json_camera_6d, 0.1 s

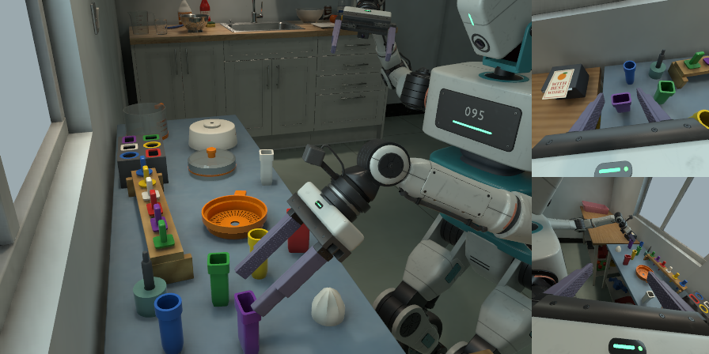R 245 -325 1174, -22 76 -61, -97 -18 13, 128. L -18 159 664, -71 70 6, -32 -41 86, 76. Base. Camera 546, 0 -90 -43
{"right": {"position": [0.245, -0.325, 1.174], "rotation": [0.011, -0.627, -0.779, -0.975, -0.180, 0.131], "gripper": 0.128}, "left": {"position": [-0.018, 0.159, 0.664], "rotation": [-0.625, -0.589, -0.513, -0.320, -0.406, 0.856], "gripper": 0.076}, "base": [0.000, 0.000, 0.000]}

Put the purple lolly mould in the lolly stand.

{"right": {"position": [0.245, -0.325, 1.174], "rotation": [0.011, -0.627, -0.779, -0.975, -0.180, 0.131], "gripper": 0.128}, "left": {"position": [-0.023, 0.173, 0.668], "rotation": [-0.625, -0.589, -0.512, -0.320, -0.405, 0.856], "gripper": 0.036}, "base": [0.000, 0.000, 0.000]}
